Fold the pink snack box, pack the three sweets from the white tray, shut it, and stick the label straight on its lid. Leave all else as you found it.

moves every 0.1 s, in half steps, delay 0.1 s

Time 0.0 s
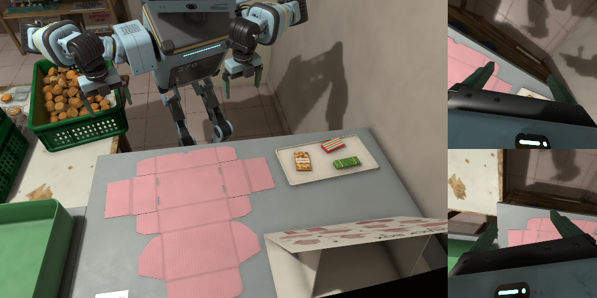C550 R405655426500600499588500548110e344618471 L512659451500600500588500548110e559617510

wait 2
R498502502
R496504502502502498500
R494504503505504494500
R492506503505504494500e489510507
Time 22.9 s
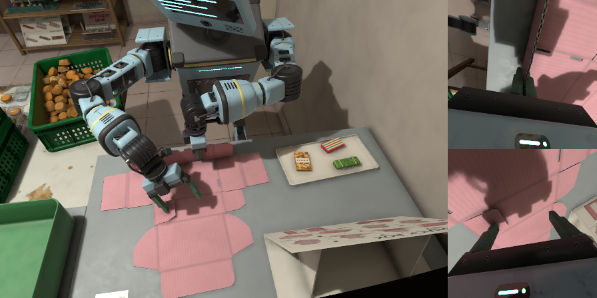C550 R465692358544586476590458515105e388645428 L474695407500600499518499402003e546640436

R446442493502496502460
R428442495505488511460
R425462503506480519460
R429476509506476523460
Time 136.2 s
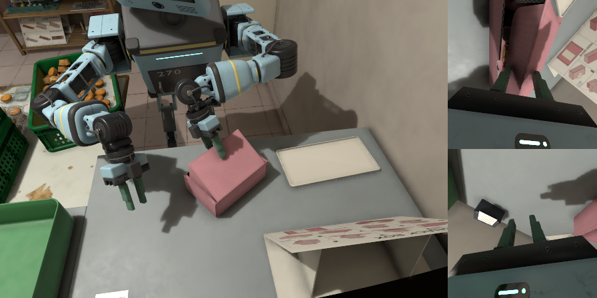C550 R437670342518578440553544573029e365645416 L491674391535586462559448438058e541625445

R488510457472490519500e496502502 L489510513524500524507
R486510456470490519500e496502502 L486508515526500525500
R486508454470490517500e494506503 L486508515526500525500
R486512454472490517500 L487510513526500525500
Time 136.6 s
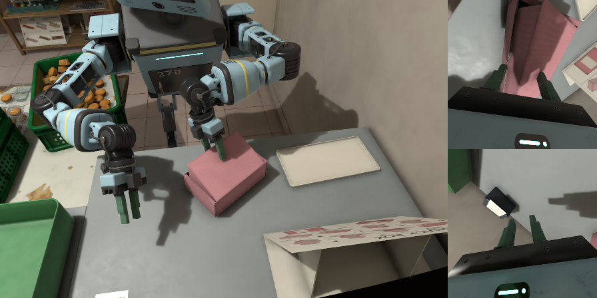C550 R434672332512565425539566564029e365646417 L489675393519596478566471430065e544627445

R486510454472490519500 L489512513526500525500
R488508457470490519500 L491514511526500525500
R488506457470490519500 L493516507526500523500
R488508457472490519500 L495520506518500518500
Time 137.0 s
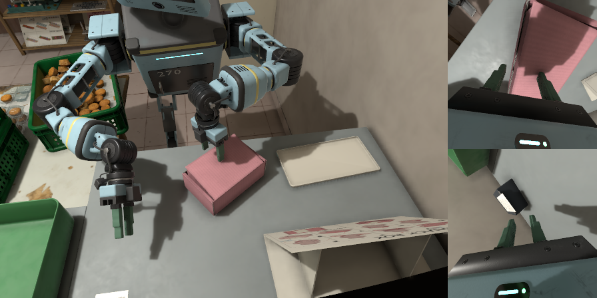C550 R431674322510549414524583550029e365649417 L487678396502600497569497427065e545633445

R488508457472490519500 L496524504511500511500
R488506459472490519500 L498516502506500505500
R490506459472490517500 L498504502
R490510459472490517500 L500478502
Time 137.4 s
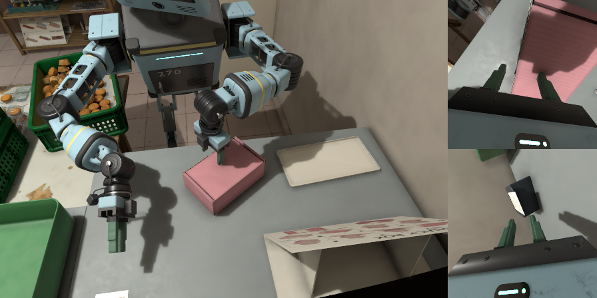C550 R429675313510532406508594533029e366653417 L486681396497600503568504427065e545636445

R492514459474490516500 L500454500
R496524459483494510500 L500442498
R502532460491496505500 L500446500
R502522476 L500468500
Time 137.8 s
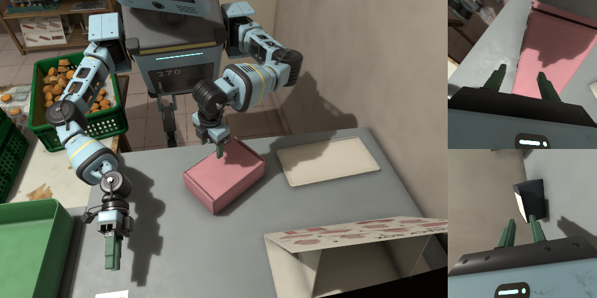C550 R428680304513520403498598520029e372659416 L486670396497600503568504427065e544631445

R501506492 L500490500
R500500500
hold
R500500496
R504498478500502502500
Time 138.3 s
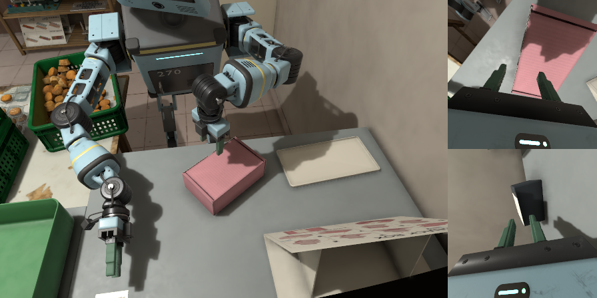C550 R428681303513520403498598520029e374659416 L486669396497600503568504427065e544630445

R506498462500504502500
R508498463
R505498466
R503498468
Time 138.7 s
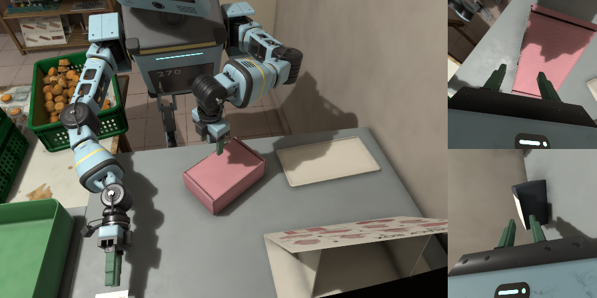C550 R429681295512520403498598520029e386658415 L486669396497600503568504427065e544630445

R503500472
hold
R500500496
hold
